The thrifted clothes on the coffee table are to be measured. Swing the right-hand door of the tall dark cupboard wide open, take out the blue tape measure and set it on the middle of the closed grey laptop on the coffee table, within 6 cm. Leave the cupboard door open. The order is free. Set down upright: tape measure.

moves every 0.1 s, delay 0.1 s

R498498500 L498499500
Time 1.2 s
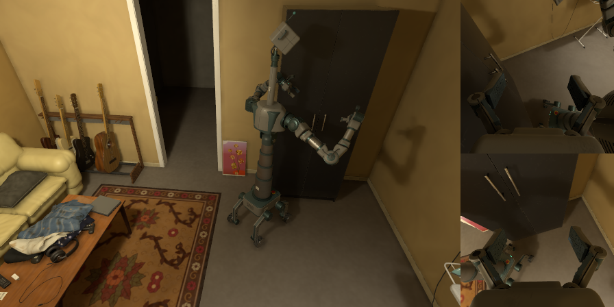C534 R724714670518558580594514468096e672743594 L638688744572552455445504417096e573710825

B499497503
B498489511
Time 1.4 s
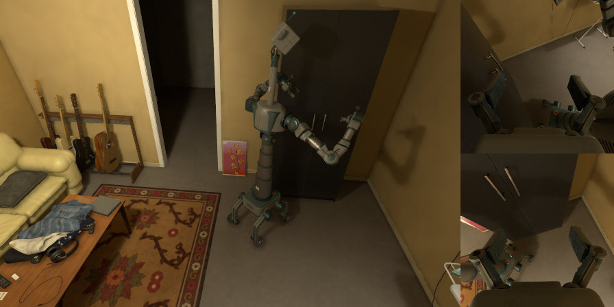C534 R724714670518558580594514468096e672743594 L638688744572552455445504417096e573710825

B497478522
B496467534
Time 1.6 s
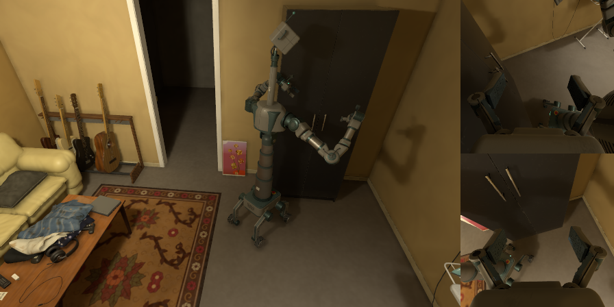C534 R725713672517558580594514470096e674743594 L638688744573552456446504416096e573709823

B494457544
B493449552
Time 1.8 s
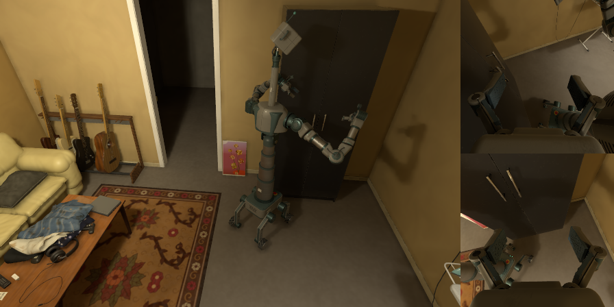C534 R730713674512558581596514476096e683743593 L639688741576552460451504413096e571709817

B493442559
B493437565
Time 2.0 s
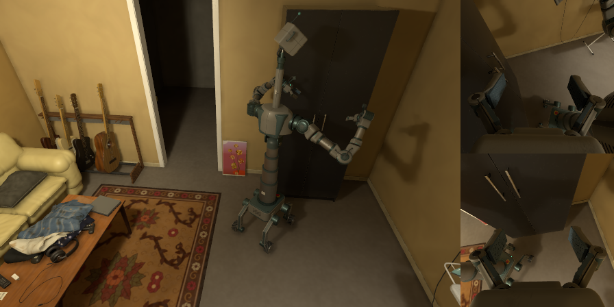C534 R738714676506558582598514483096e696743592 L642688735579552466458504409096e569709807

B492434568
B492433570
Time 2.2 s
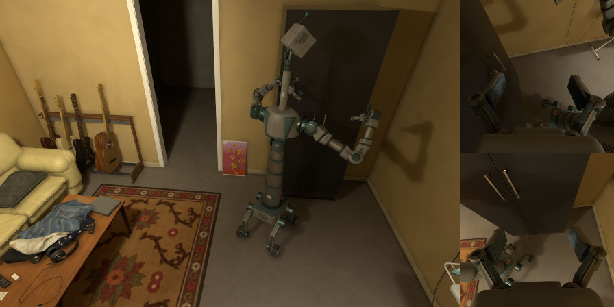C534 R748714680497558582599514493096e713743592 L647688729581552475468504406096e566709794

B493434569
B493437567
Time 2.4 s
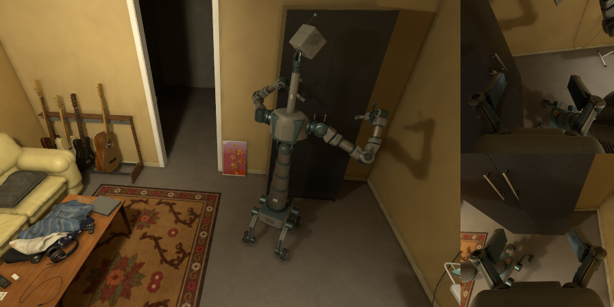C534 R758714685489558581599514504096e731743595 L652688723584552483478504403096e563709780

B493441563
B493446556
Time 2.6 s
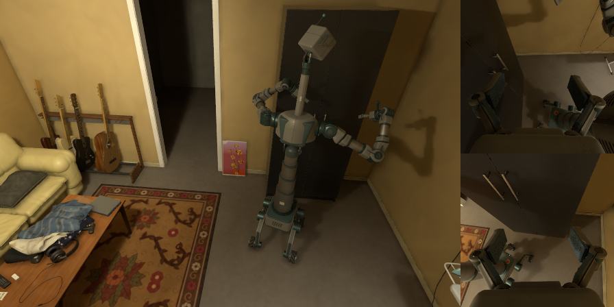C534 R766714692480558579598515514096e749742599 L657688719585552492488504401096e562710767

B494453548
B495462539
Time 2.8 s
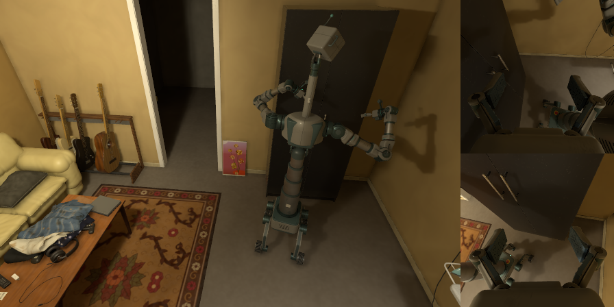C534 R772714697474558578597515521096e763742604 L661688716585553499496504400096e562710755

B496472529
B497483518
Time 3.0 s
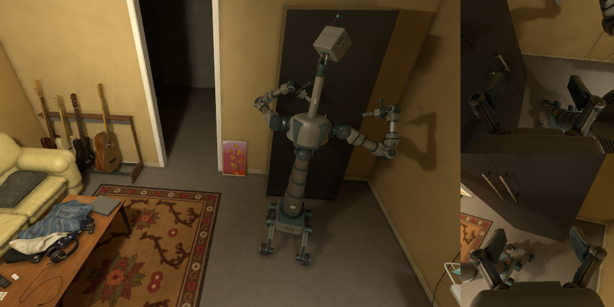C534 R776715701470557576595515527096e774742609 L664688714585553503501505400096e563710746

hold
hold
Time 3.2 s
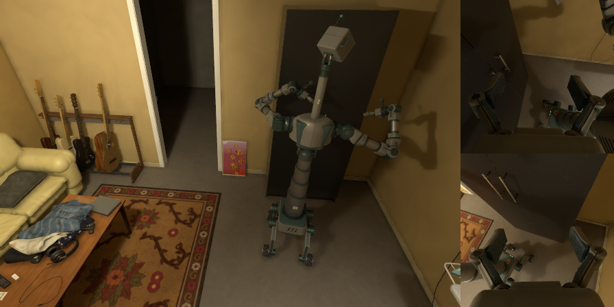C534 R778715703468557575595515529096e779742611 L666688713585553505503505400096e563710742

hold
hold
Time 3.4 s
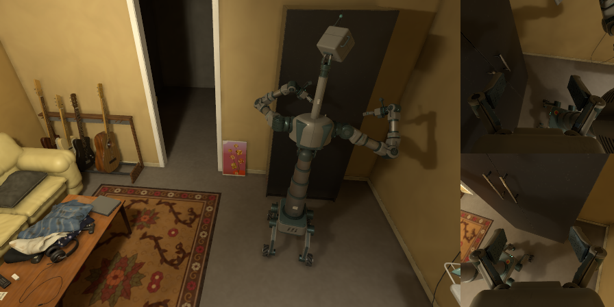C534 R776714703468558575595514529096e779742611 L664688714585552505503504400096e562711741

hold
hold
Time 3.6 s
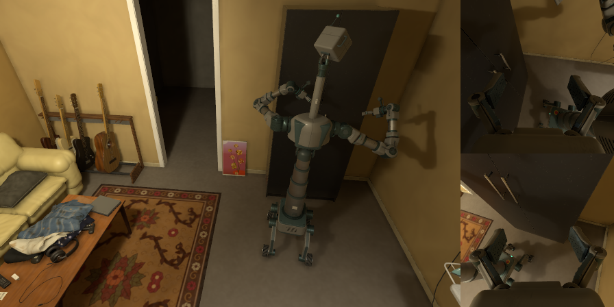C534 R775713704469558575595514529096e778742611 L662688714585552505503504400096e562710742

hold
hold
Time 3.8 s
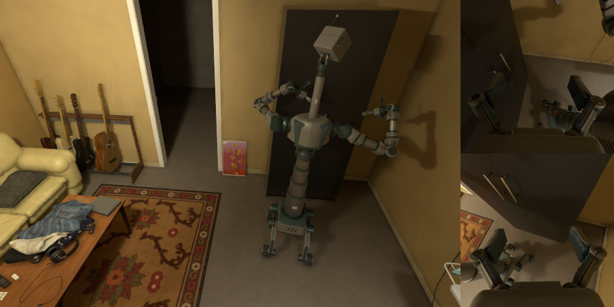C534 R776714704469558575595514529096e778742611 L664688714585552505503504400096e564710742

hold
hold
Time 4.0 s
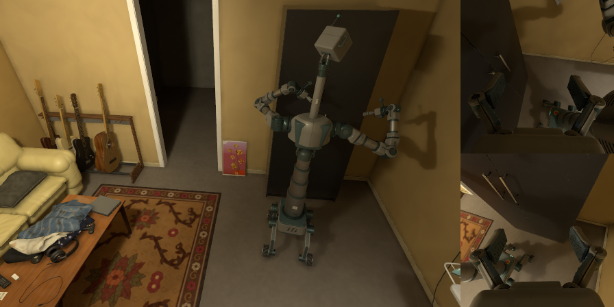C534 R777714703468557576595515529096e778743611 L665688714585552505503504400096e565709742

R497498499 L497499499
R498503499e500508504 L497504499e502505501
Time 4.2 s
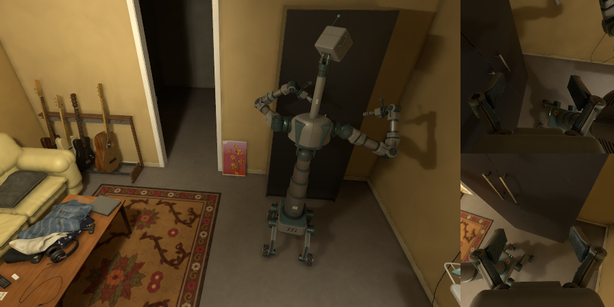C534 R777714703468557576595515529096e779743611 L665688714585552505503504400096e564710742

R498511500e500519509 L498511499e502512501
R499518500e500527510 L499519500e502520502
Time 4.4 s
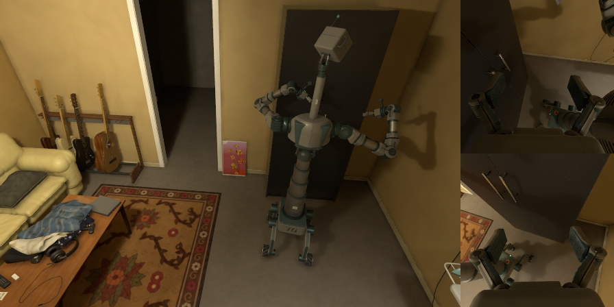C534 R777716703469558575595514529096e778744612 L664689714585552505503504400096e564710742

R499523500e499530509 L499524500e502524502
R499528499e497534508 L499528500e501528502
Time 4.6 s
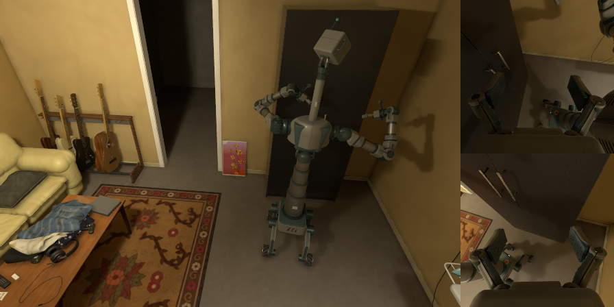C534 R777721703469558576595514528096e778750614 L664694714585552505503504400096e564714742

R499524499e498530507 L499524499e501525502
R498521499e499525506 L498521499e502522502
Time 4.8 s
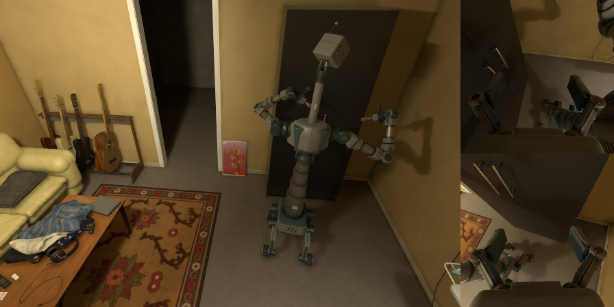C534 R777727703469558576595514528096e777757615 L665701714585552505503504400096e564720743

R498518499e500522505 L498518499e502519503
R498518499e500523506 L499519499e503520503
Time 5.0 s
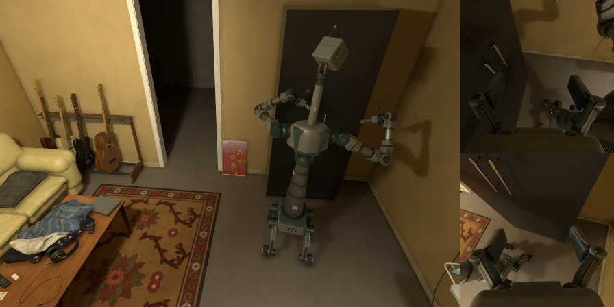C534 R777732703469558575595514528096e777763617 L664705714585552505503504400096e564725743

R499518499e500523506 L499519499e503520503
R499517499e501522506 L498517498e503519503
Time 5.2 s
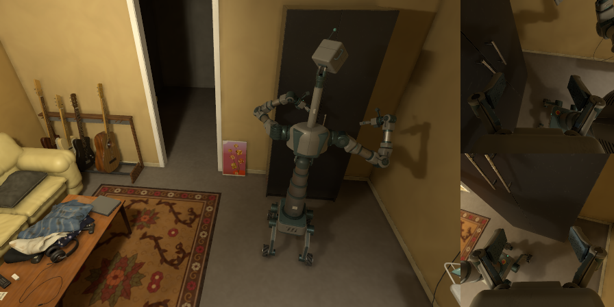C534 R777736703469558576595514528096e777768618 L665710714585552505503504400096e564729744

R498511499e503518507 L498511498e504514504
Re503509506 L498504498
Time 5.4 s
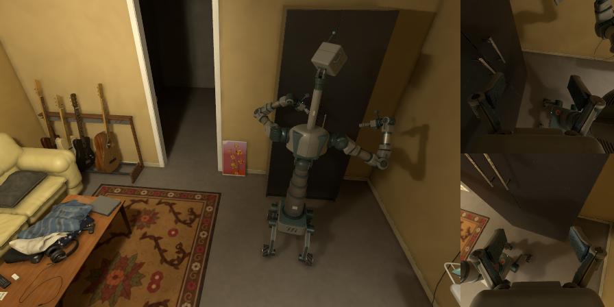C534 R777740703469558576595514528096e777773619 L664713714585552505503504400096e565734744

hold
hold
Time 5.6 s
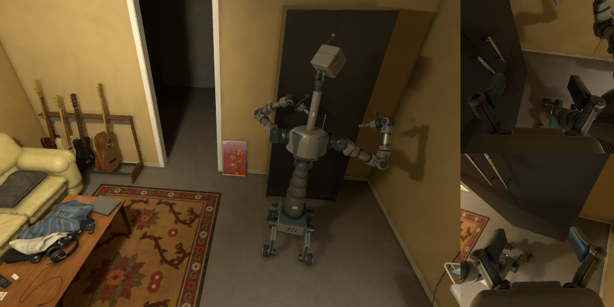C534 R777740704469558576595514528096e778775620 L665714714585552505503504400096e565735745

hold
hold
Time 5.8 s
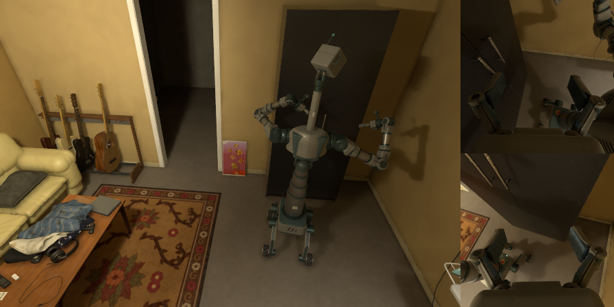C534 R777740703469558576595514528096e778775621 L664714714585552505503504400096e565735745

R490502509500500499460
R480506518500501498460
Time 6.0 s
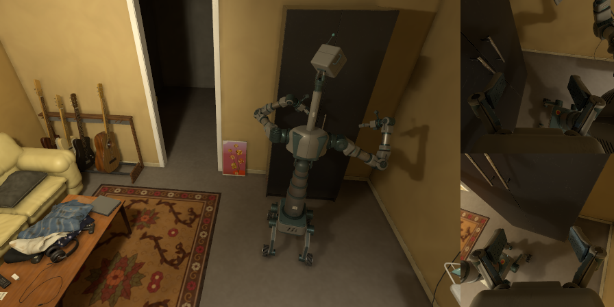C534 R776740704469558576595514528096e778775621 L664714714585552505503504400096e565735745

R471509526501502498460
R465510531501502497500
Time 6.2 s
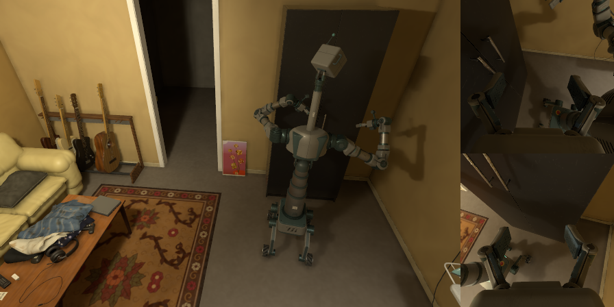C534 R771742709470558576595513528076e778775621 L664714714585552505503504400096e565735745

R463511532501501497500
R462511532502501497500
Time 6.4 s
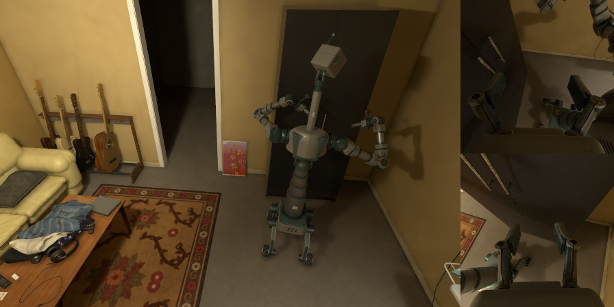C534 R764745716473559576596511526055e779774621 L664714714585552505503504400096e565735745

R462511530502502498500
R461510529501502498500
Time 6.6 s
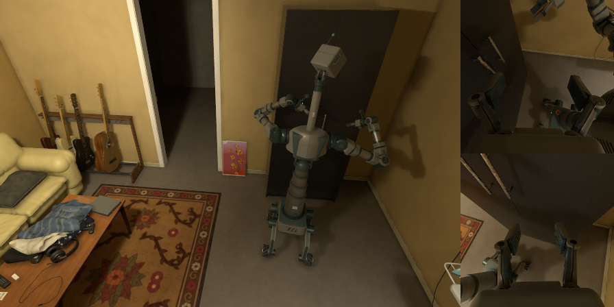C534 R756748723475559577596508526055e780771622 L664714714585552505503504400096e565735745

R466509526501501498500
R470507522502500498500
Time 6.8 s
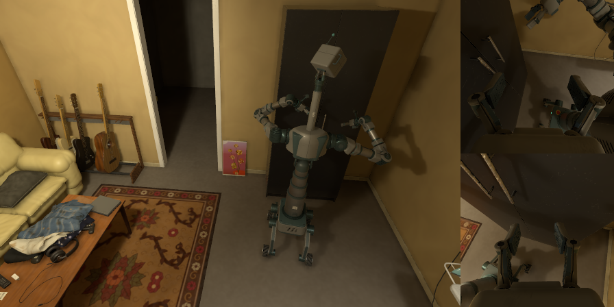C534 R749751729477559577597507524055e783765624 L664714714585552505503504400096e565735745

R473507519502500498500
R478506515501501499500e506480513
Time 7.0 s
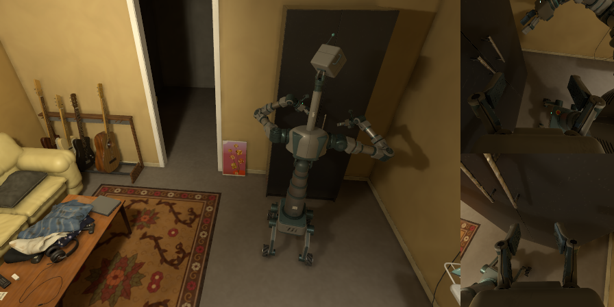C534 R743753734478559578597505524055e785756625 L664714714585552505503504400096e565735745

R482504511501501499500e499518527
R481503511e496532533
